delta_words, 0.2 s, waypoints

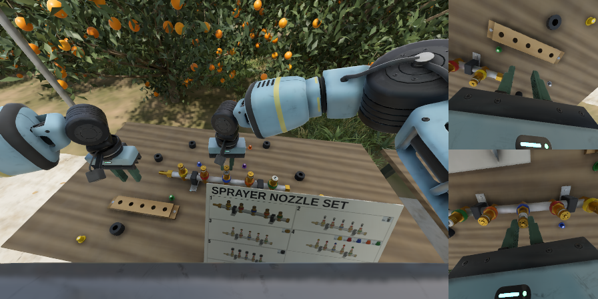R 9 432 331, 0 100 0, -100 0 0, 20. L -298 405 267, 0 100 1, -100 0 1, 34. Base. Camera 571, 0 72 69, 100 0 0

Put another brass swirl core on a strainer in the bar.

R down 13 tipaway 0 close 20 L right 0 B500500500
